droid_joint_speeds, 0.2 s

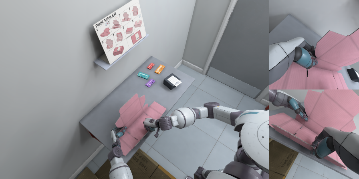R joints 43 27 -55 118 12 -92 60, 582 -5 906, -1 1 -100, 100 -1 -1, 0, tips 24 46 153, 32 64 154, 6 63 152. L joints 45 43 -51 85 101 -25 36, 748 116 909, -1 -94 -33, -97 -7 24, 5, tips 23 -47 153, 38 -67 154, 6 -78 152. Torso joints 550. Base. Camera 265 448 2212, 41 -42 -81, -76 -64 -5

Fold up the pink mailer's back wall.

[0.00, -0.01, 0.01, -0.01, 0.02, -0.02, -0.01, 1.00, 0.000, 0.000, 0.000, 0.000, 0.000, 0.000, 0.001, 0.004, 0.007, -0.08, -0.01, 0.13, -0.04, 0.12, -0.04, -0.27, 0.86, -0.005, 0.033, 0.001, -0.004, -0.033, -0.001, 0.000, -0.019, 0.003, 0.000, 0.000, 0.000, 0.00]
